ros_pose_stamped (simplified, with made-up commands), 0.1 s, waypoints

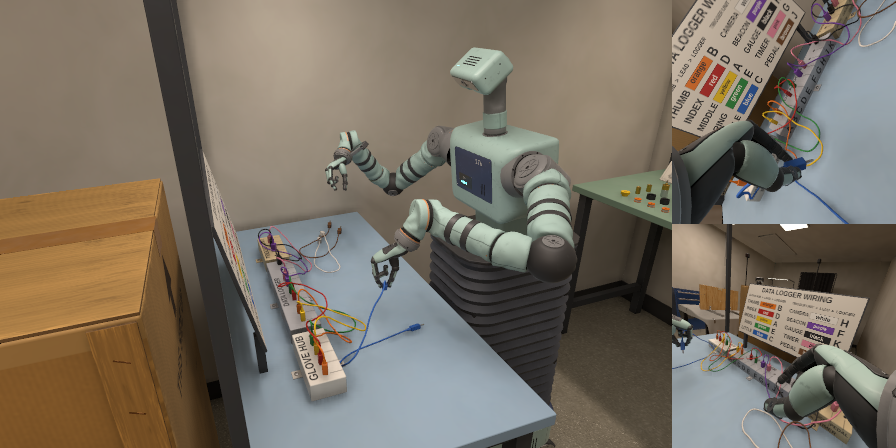R 440 -240 1059, 0 64 -77, 95 25 21, 14, tips 12 21 105, 13 58 106, 5 37 62. L 469 204 948, 4 11 -99, -95 31 0, 2, tips 14 -29 104, 13 -49 105, 6 -38 53. Base. Camera 841 1092 1535, -25 -88 -40, -95 30 -5
right_pose: {position: {x: 0.4403, y: -0.2403, z: 1.0592}, orientation: {x: -0.546, y: -0.766, z: -0.275, w: 0.197}}
right_gripper: {position: 0.0136}
right_thumb: {thumb_x: 0.0125, thumb_y: 0.0210, thumb_z: 0.1050}
right_index: {index_x: 0.0129, index_y: 0.0578, index_z: 0.1057}
right_middle: {middle_x: 0.0054, middle_y: 0.0366, middle_z: 0.0622}
left_pose: {position: {x: 0.4692, y: 0.2038, z: 0.9482}, orientation: {x: -0.585, y: 0.809, z: 0.033, w: 0.049}}
left_gripper: {position: 0.0015}
left_thumb: {thumb_x: 0.0144, thumb_y: -0.0293, thumb_z: 0.1044}
left_index: {index_x: 0.0132, index_y: -0.0491, index_z: 0.1052}
left_middle: {middle_x: 0.0058, middle_y: -0.0377, middle_z: 0.0527}
base: {forward: 0.0000, left: 0.0000, turn_left: 0.000}

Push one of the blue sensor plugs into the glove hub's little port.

right_pose: {position: {x: 0.4408, y: -0.2398, z: 1.0591}, orientation: {x: -0.546, y: -0.768, z: -0.272, w: 0.196}}
right_gripper: {position: 0.0135}
right_thumb: {thumb_x: 0.0124, thumb_y: 0.0211, thumb_z: 0.1050}
right_index: {index_x: 0.0129, index_y: 0.0576, index_z: 0.1056}
right_middle: {middle_x: 0.0054, middle_y: 0.0366, middle_z: 0.0623}
left_pose: {position: {x: 0.4737, y: 0.1908, z: 0.9549}, orientation: {x: -0.498, y: 0.856, z: 0.070, w: 0.122}}
left_gripper: {position: 0.0008}
left_thumb: {thumb_x: 0.0158, thumb_y: -0.0377, thumb_z: 0.1022}
left_index: {index_x: 0.0144, index_y: -0.0412, index_z: 0.1029}
base: {forward: -0.0004, left: -0.0005, turn_left: 0.000}
